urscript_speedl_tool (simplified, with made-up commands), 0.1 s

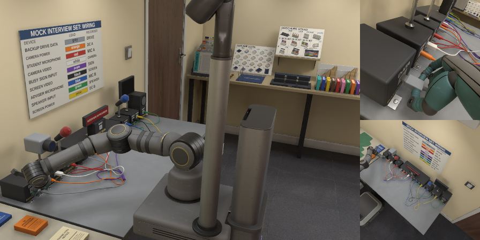R -524 773 1152, -41 90 13, 34 2 94, 8, tips 14 24 91, 15 52 92, 5 38 52. Base. Camera 806, 1 36 93, 100 -4 0

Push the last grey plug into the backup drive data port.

speedl(in_tool([0.002, 0.003, 0.000, 0.00, 0.00, 0.00]), a=5)
rq_move(255)
set_thumb([0.005, 0.012, -0.002])
set_index([0.000, 0.000, 0.000])
set_middle([0.000, 0.000, 0.000])
set_base([0.000, 0.000, 0.00])
